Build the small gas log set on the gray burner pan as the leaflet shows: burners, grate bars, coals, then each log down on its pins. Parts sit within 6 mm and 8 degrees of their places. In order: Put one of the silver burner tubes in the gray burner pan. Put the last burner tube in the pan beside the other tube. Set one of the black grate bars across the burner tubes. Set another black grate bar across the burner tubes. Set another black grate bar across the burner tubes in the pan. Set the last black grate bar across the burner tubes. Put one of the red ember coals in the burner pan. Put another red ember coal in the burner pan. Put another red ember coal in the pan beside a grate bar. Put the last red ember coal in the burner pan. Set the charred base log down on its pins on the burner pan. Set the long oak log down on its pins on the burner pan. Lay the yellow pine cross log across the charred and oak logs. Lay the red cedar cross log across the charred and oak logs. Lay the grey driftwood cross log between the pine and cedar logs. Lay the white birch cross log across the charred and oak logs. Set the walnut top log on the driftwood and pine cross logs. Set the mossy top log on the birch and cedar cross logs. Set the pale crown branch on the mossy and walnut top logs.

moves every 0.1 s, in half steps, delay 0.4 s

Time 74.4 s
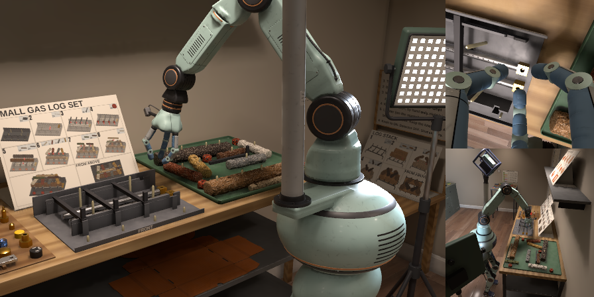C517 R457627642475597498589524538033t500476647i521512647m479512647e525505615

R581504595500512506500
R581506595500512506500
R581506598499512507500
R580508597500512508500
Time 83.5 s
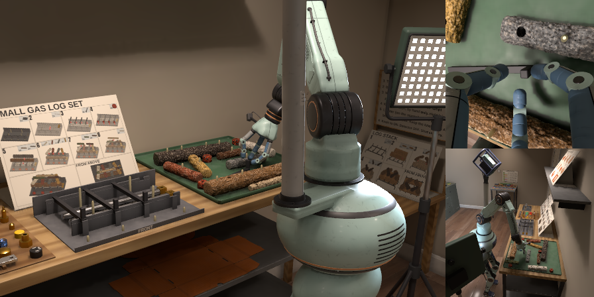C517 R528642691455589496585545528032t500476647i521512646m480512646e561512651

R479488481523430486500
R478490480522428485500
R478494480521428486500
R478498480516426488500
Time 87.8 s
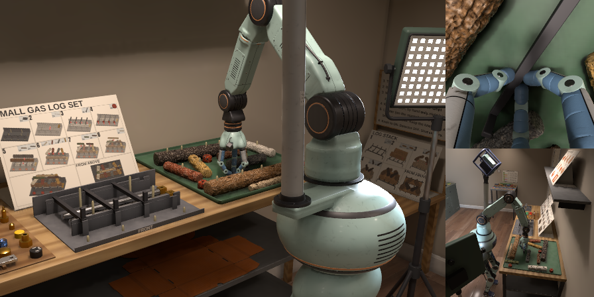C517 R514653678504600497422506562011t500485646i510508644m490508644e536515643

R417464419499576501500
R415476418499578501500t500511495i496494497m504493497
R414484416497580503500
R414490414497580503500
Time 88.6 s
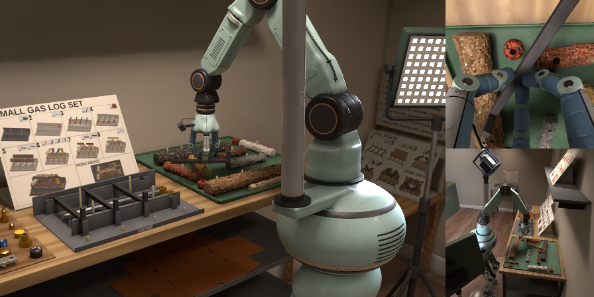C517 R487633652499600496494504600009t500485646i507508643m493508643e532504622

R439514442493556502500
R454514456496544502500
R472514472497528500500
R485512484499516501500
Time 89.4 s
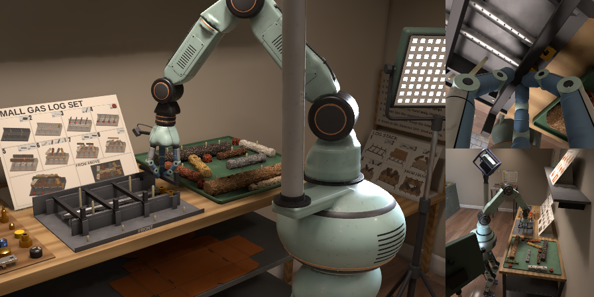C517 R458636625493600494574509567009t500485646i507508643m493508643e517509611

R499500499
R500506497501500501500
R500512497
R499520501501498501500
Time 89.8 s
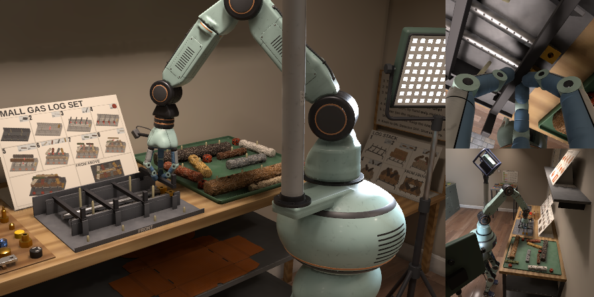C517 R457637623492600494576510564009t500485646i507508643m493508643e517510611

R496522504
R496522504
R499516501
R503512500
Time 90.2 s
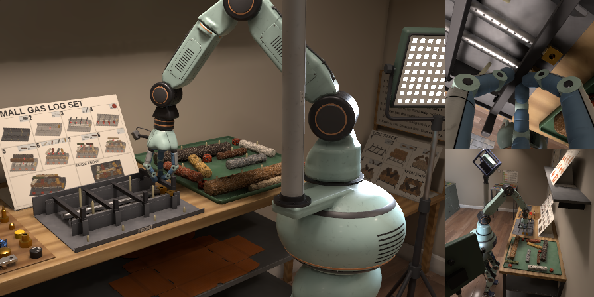C517 R457639623492600494576510564009t500485646i507508643m493508643e516510611

R503508500
hold
hold
Rt500509496i496495498m504495498
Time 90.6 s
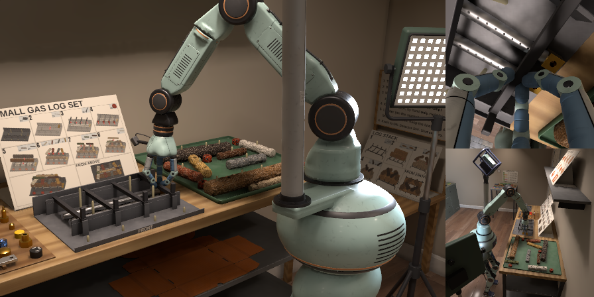C517 R456644623492600495576510564008t500485646i507508643m493508643e513513612

Rt500504498i498498499m502498499
R500496500t500499500i501500500m499500500
R500494500t500497500i503501500m497501500
R500482500t500496500i504502500m496502500
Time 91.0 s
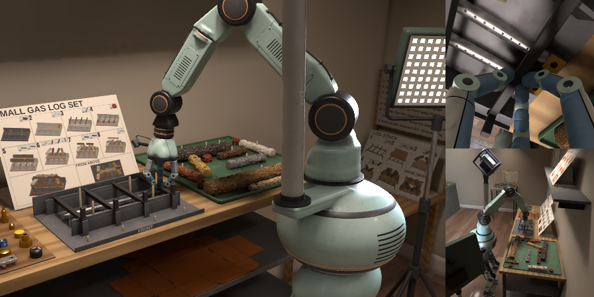C517 R456645623492600495576510564008t500484646i507508643m493508643e513514612

R504472504500496500500t500486500i515507502m485507502
R524470519501480499500t500488500i515506503m485506503
R544474537500460497500i513505503m487505503
R565484556498442496500i507502502m492502502
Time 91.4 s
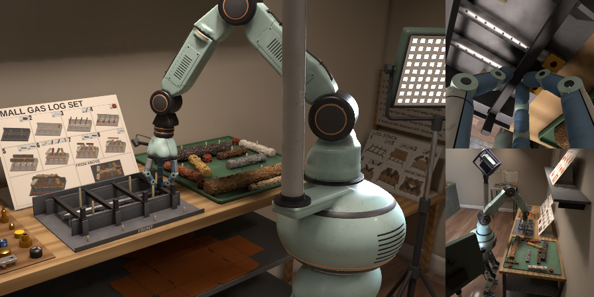C517 R456644624492599495576510564012t500482647i509509643m492509643e513513612

R579490571498428496500i504501501
R586500572497424497500
R580506570497426497500
R568512559497434497500
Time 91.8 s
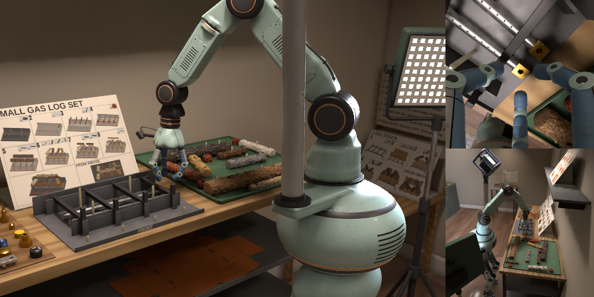C517 R463638629494600493561509579041t500470647i523514646m477514646e518509613

R556516548496446499500
R538520532496464499500
R521520519499480499500
R507512507
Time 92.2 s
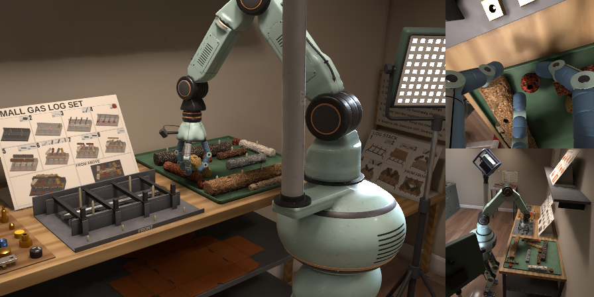C517 R481638644500599490511510599044t500469647i526515647m474515647e525507621

hold
hold
R500500500
R500502500
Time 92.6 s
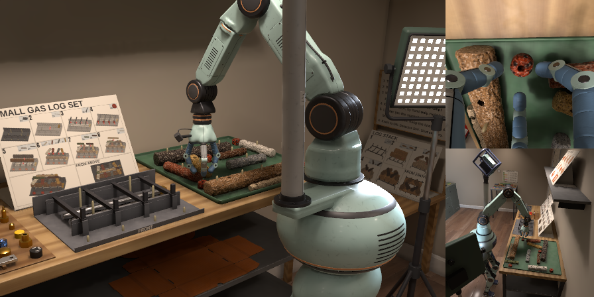C517 R488642651503599488488512598044t500469647i526515647m474515647e527509627

R501510499
R501518499
R501528499
R500534500
R500532500
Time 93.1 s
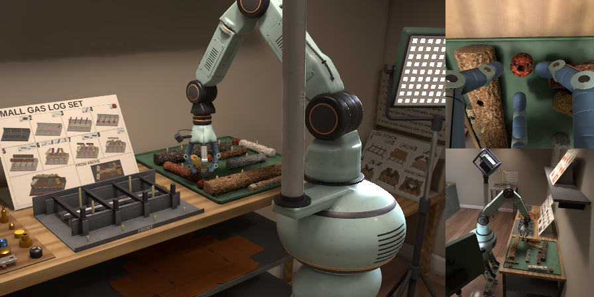C517 R488642650503599488488512599044t500469647i526515647m474515647e527510627

R500524500503500500500
R501512499
hold
R500500500
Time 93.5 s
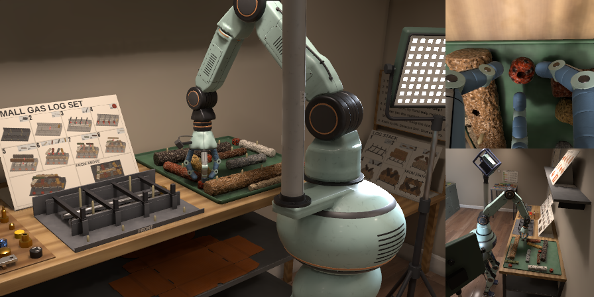C517 R489647650504599488488512599044t500469647i526515647m474515647e524513629

hold
Rt500506500i495497500m505497500
Rt500512500i490494500m511494500
Rt500512500i490494500
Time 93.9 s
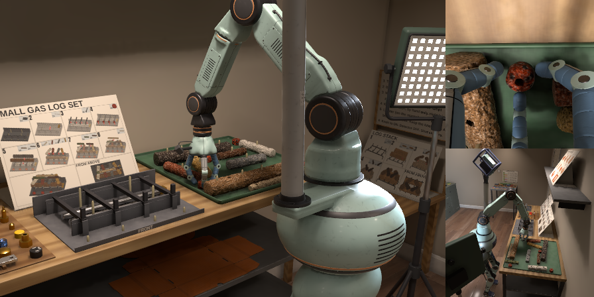C517 R489651650504599489488511599044t500469647i526515647m474515647e522515630

Rt500502499i497498499m504498499
Rt500504497i493496496m506496496
Rt500507496i489494494m510493494
R499498499
R497484497500498500500t500508497m510495495
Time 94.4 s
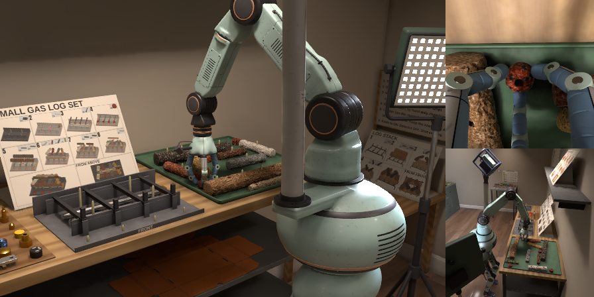C517 R489651650504599489488511599031t500477647i520512647m480512648e522515630

R494468492i491494496
R479454470500494500500
R462444447500488500500
R447444425500482500500
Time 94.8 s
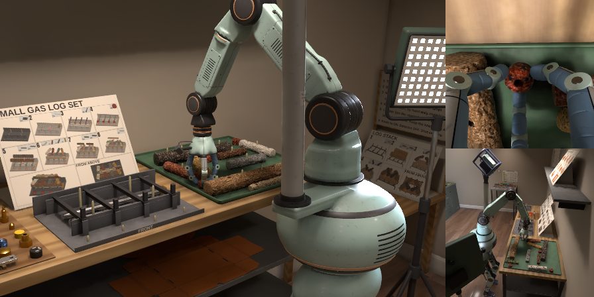C517 R488651650504599489488511599030t500477646i520511646m481511646e522515630

R436448410500480500500
R430454404500478500500
R429460403499478501500m508494496
R429466400499478501500
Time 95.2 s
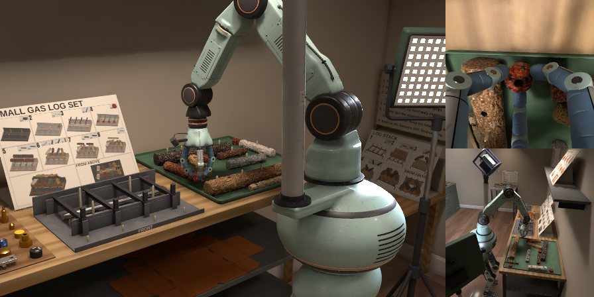C517 R484641644504599490483511598029t500477646i520511646m481511646e524509623

R427470399497478500500
R426474397499478499500
R426478397500478500500
R427484396499478501500
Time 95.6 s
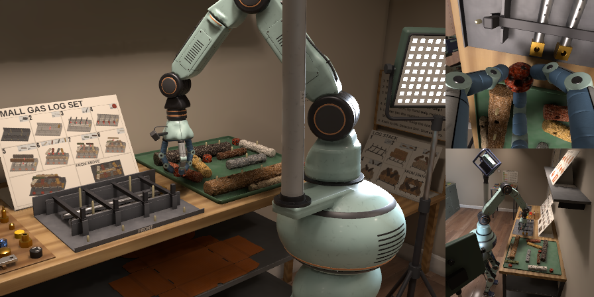C517 R471632626506599491469510595029t500477646i520511646m481511646e522505610

R425488395499476501500
R424494396499476501500
R424502396497476500500
R426514397497478500500
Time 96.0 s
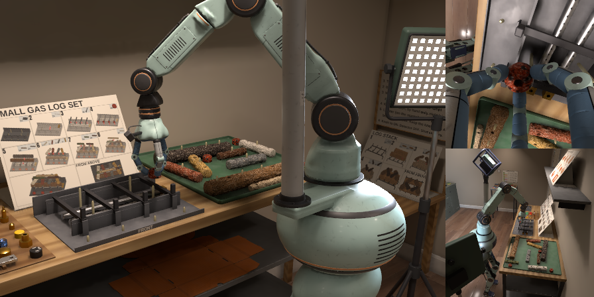C517 R453625601508599493452510587029t500477646i520511646m481511646e515508599

R427526399499478501500
R435544408499480501500
R442560421499482501500
R461568448499488501500
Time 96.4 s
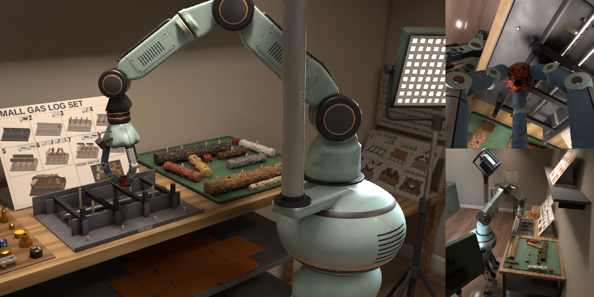C517 R439623581508599494439510579029t500477646i520511646m481511646e505517588

R477568469499492501500
R489552488
R496534496
R499518499
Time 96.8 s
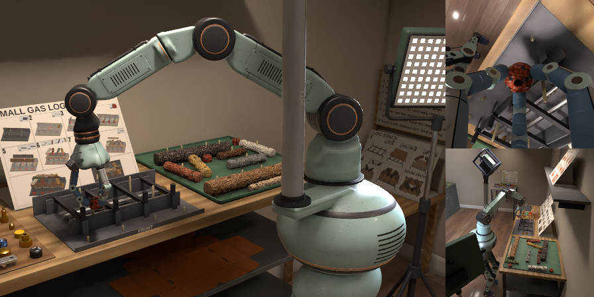C517 R424630560510599495427511568029t500477646i520511646m481511646e494534576

hold
hold
hold
R500504503
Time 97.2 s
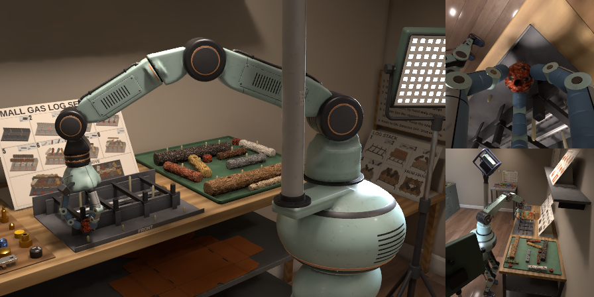C517 R419643553510599495424511564029t500477646i520511646m481511646e489544573

R500508503
R500514500
R500518500
R500520500
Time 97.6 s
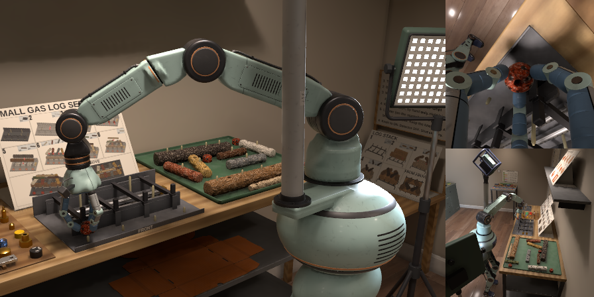C517 R419644553510599495424511564029t500477646i520511646m481511646e489544573

R500520500
R500516500
R500510500
R500506500
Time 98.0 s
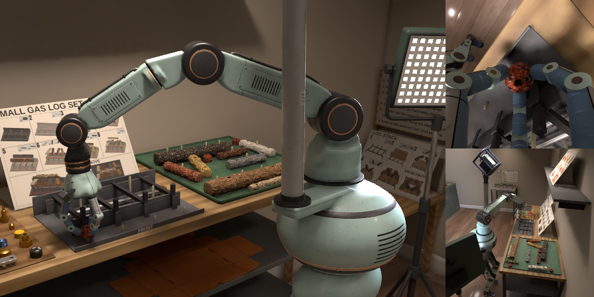C517 R419648553510599495424511564029t500477646i520511646m481511646e489546573

R500502500
hold
Ri491493496m508494497
Rt500506498i493495497m506495498
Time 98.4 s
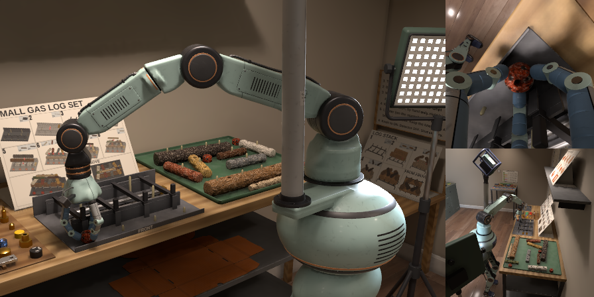C517 R419651553510599495424511564029t500477646i520511646m481511646e488548573

Rt500502499i498498499m502498499
Rt500499500i501501500m499501500
Rt500497500i503502500m498502500
Rt500496500i504502500m496502500
hold
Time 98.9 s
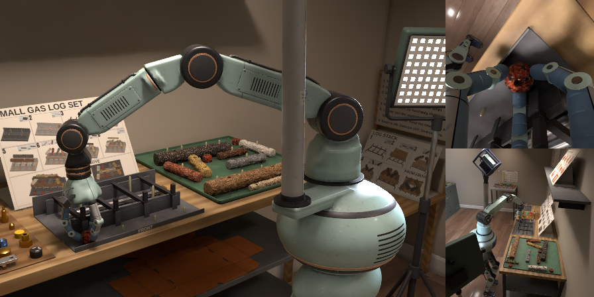C517 R419651553510599495424511564029t500477646i520511646m480511646e488548573

Ri503502500m497502500
Rt500499500m498502500
Rt500499500
R500498500m499501500
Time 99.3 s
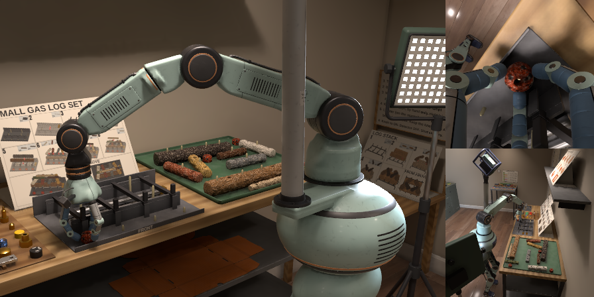C517 R419651553510599495424511564037t500473646i523513646m478512646e488548573

R500494500
R500480500
R506468503500502500500
R527456511501510499500
R554448524501518499500
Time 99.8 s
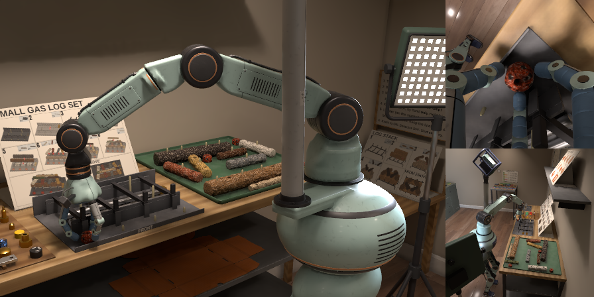C517 R419651553510599495424511564042t500471646i525514646m475514647e488548573

R580450540504526498500
R599454555507534498500
R605464563507538498500
R608470568507540498500
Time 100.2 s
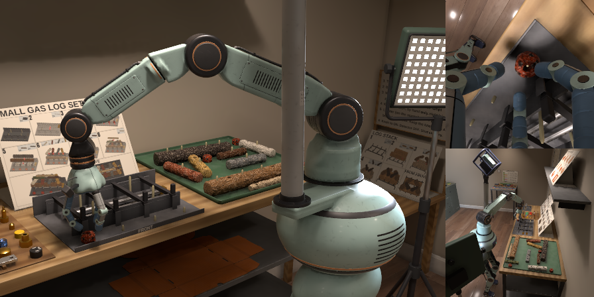C517 R421644554510599495426511566042t500471646i525514646m475515647e490541574

R607474573507542498500
R603476574507542495500
R602480579507544495500
R600482580507544498500
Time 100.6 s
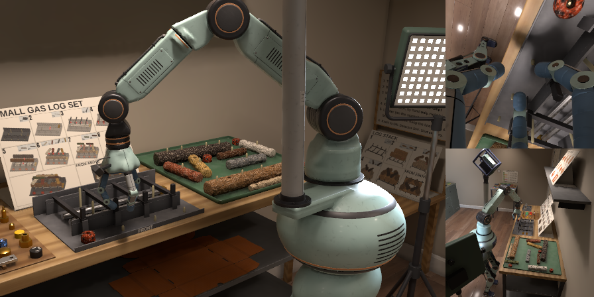C517 R444634567508600496447508584042t500471646i525515646m475515647e503520581

R599486579507544498500
R599486581507544498500
R598488583508544500500
R595490583508544500500
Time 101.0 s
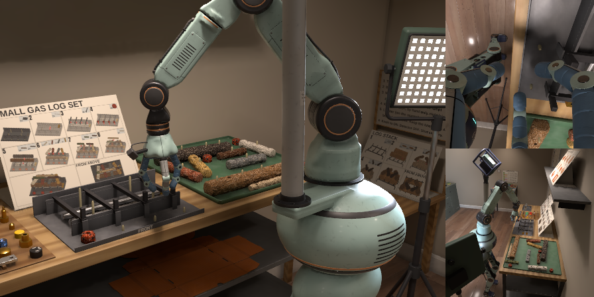C517 R464630581508600497473505596042t500471646i525515646m475515647e518505589

R598492586507544498500
R595492586507544498500
R594494587508544500500
R592496586508544500500
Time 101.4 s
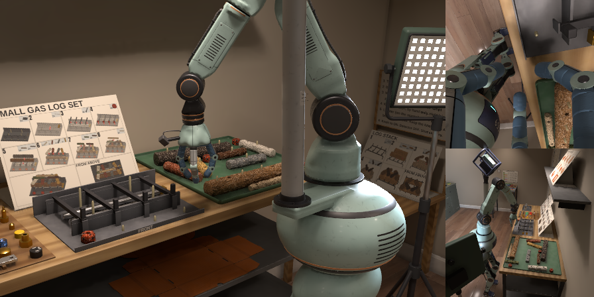C517 R488627601507600500510500600042t500471646i525515646m475515647e534496597

R592496586508544500500
R592498589508546500500
R591500590508546500500
R591500590507544501500
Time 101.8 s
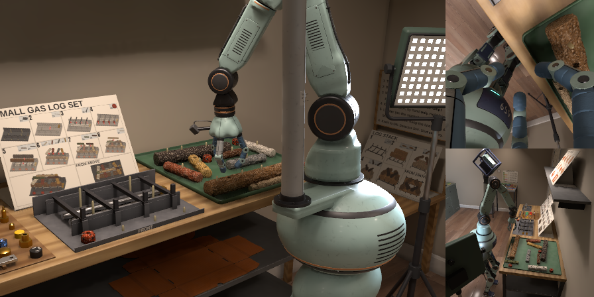C517 R509625620507600501542496591042t500471646i525515646m475515647e548491602

R588502591507544501500
R591504593508546500500
R587506595508546500500
R585508596509544502500
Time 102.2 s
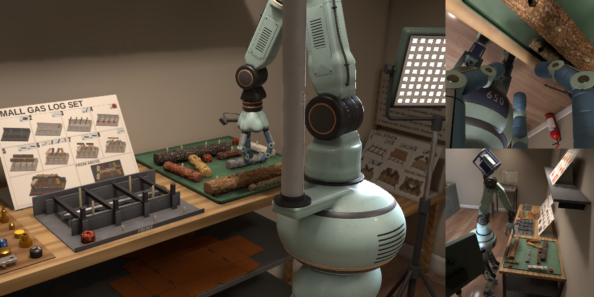C517 R527625636507600503567493574042t500471646i525515646m475515647e558489604

R586510599509544502500
R584512601507546501500
R583518602507546501500
R580524605509546502500
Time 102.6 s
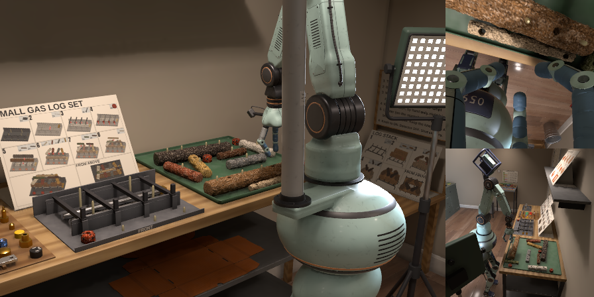C517 R547626656506600505588492546042t500471646i525515646m475515647e562490611

R573530604507544504500
R564536599506542503500
R547542583504534501500
R530544562504524501500
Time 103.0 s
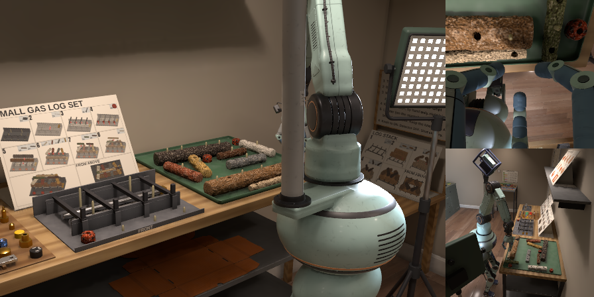C517 R567629679505600508599494510042t500471646i525515646m475515647e566494624

R516538539504514501500
R507530519
R502516507
R500506503501500499500
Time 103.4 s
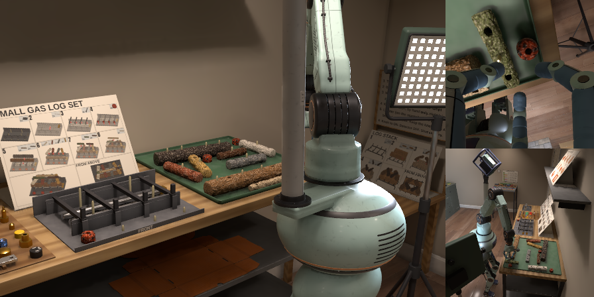C517 R578636696505599509599496484042t500471646i525515646m475515647e571502641

R499500501
hold
R500500500t500499500i501501500m499501500
R501508501
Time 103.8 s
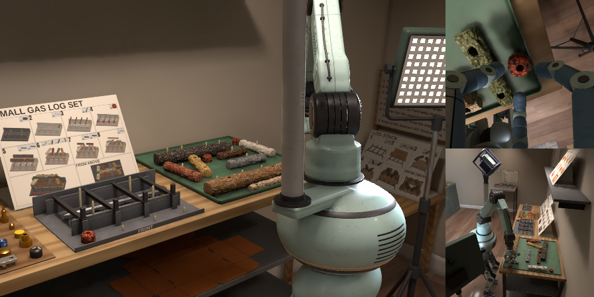C517 R581642702505599510597497478042t500471646i525515646m475515647e573507648

R501518501
R501530501t500499500
R501534499
R500530500501500499500
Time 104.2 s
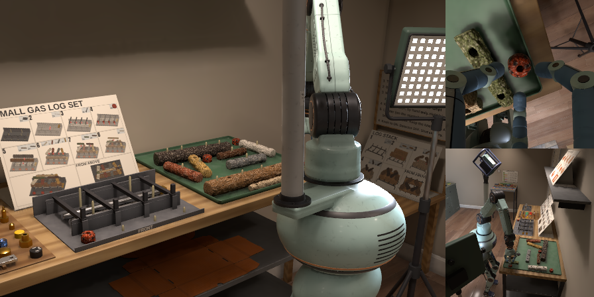C517 R581642702506599511597497477043t500471646i525515646m475515647e572507648

R500522500
R500512500
hold
hold
